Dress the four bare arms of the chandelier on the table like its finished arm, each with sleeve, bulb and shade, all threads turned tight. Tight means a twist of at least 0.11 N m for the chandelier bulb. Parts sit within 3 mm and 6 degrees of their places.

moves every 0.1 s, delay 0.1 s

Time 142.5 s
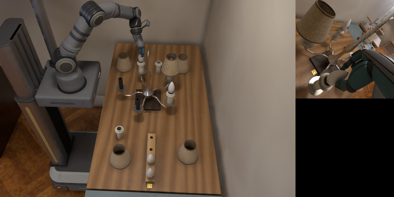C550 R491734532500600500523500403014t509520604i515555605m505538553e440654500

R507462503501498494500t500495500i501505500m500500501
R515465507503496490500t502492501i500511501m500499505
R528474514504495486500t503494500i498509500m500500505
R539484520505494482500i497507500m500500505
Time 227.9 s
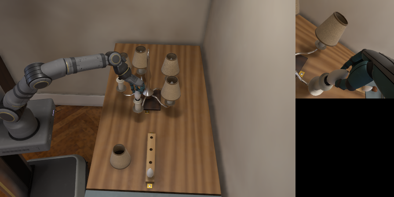C550 R488735461501600502593500463013t510521605i514555605m505538559e392681432

Rt501496499i499506500
Rt499498500i502504500
Rt493500500i508501500
R500500499t487504500i513497500
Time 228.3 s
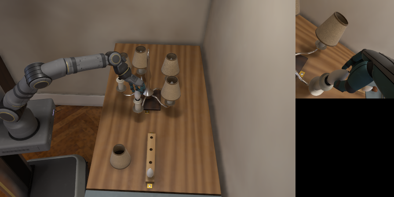C550 R488735462501600502593500463019t511517604i513560605m505538559e392681432

Rt486507500i514493500
Rt491508500i509492500
Rt500510500i501491499
Rt507513499i494488497
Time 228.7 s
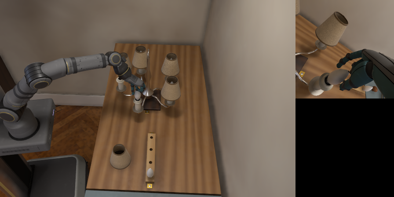C550 R488735461501600502593500463010t496524605i528553605m505538559e392681432

Rt510513499i492488496
Rt510507500i494492498
Rt511507499i495492497
Ri494493497
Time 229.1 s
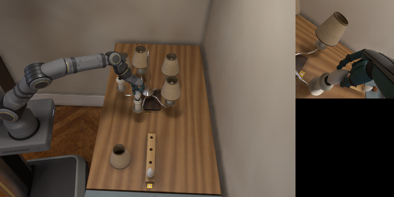C550 R488735462501600502593500463004t499528605i525550605m505538559e392681432

Rt512508498i494492496
Ri494492496
Rt512510497i494492496
Rt511511497i494491497
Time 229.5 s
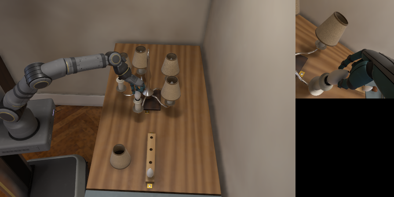C550 R488735461501600502593500463010t504523605i520553605m505538559e392681432

Rt511512497i495490497
Rt509513496
Rt504499499i498502500
Rt501496499i499505500
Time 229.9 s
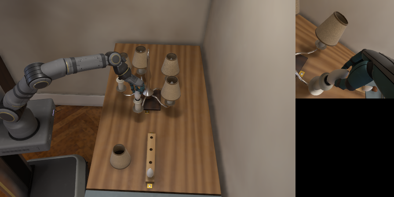C550 R488735461501600502593500463013t511521605i513555605m505538559e392681432

Ri500506500
R500500500t495498500i505503500
Rt489502500i511499500
Rt485506500i514494500
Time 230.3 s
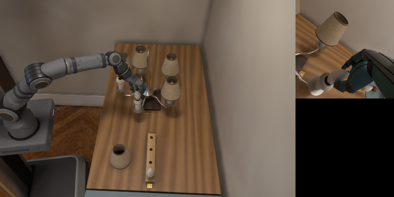C550 R488735462501600502593500463019t511517604i514560605m505538559e392681432

Rt489508500i511492500
Rt496509500i504491499
Rt505512500i497489498
Rt510513499i493488496
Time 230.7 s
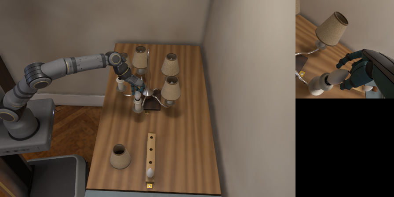C550 R488735462501600502593500463007t497525605i527552605m505538559e392681432

Rt511508500
Ri494492497
Rt511507499i494493497
Rt511507498i493493497
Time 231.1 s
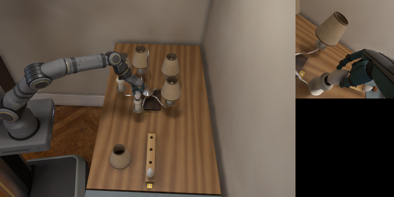C550 R488735461501600502593500463005t500526605i525550605m505538559e392681432

Rt512508498
Rt512509497i494492496
Rt511511497i494491496
Rt511512496
